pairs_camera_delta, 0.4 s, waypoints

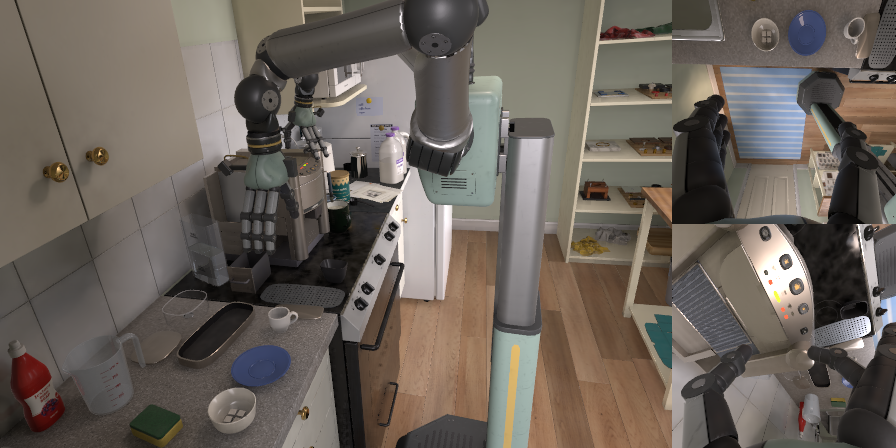R -126 -249 1517, -14 87 47, 77 40 -50, 62, tips 0 -47 144, 23 103 129, 0 33 134, -23 103 129. L -109 5 852, 9 91 41, 34 -41 85, 126, tips 0 76 145, 23 -74 147, 0 -74 147, -23 -74 147. Base. Camera 790, -9 -91 -41

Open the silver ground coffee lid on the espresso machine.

R: position x=+3 y=+15 z=+69 rotation rx=+4.4 ry=-16.4 rz=-5.6 grip=-19 thumb thumb_x=+0 thumb_y=+15 thumb_z=-15 index index_x=+0 index_y=+0 index_z=+0 middle middle_x=+0 middle_y=-4 middle_z=-2 ring ring_x=+0 ring_y=+0 ring_z=+0 | L: position x=+0 y=+0 z=-1 rotation rx=+0.0 ry=+0.0 rz=+0.0 | base forward=+0 left=+0 turn_left=+0.0
